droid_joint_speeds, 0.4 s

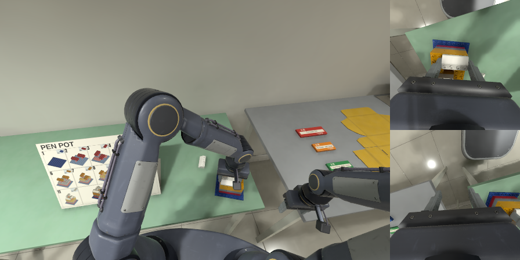R joints 7 10 -19 135 -30 30 -3, 278 -323 114, 0 0 -100, -5 100 0, 66. L joints -37 55 8 96 -30 47 62, 374 -101 105, 1 -1 -100, 7 100 -1, 62. Torso joints 507. Base. Camera 50 7 760, 67 7 -74, 10 -99 0

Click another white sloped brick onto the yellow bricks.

[0.00, 0.00, 0.00, 0.00, 0.00, 0.01, 0.00, 0.40, 0.00, 0.01, 0.00, 0.00, 0.00, -0.01, 0.00, 0.52, -0.001, 0.000, 0.000, 0.000]
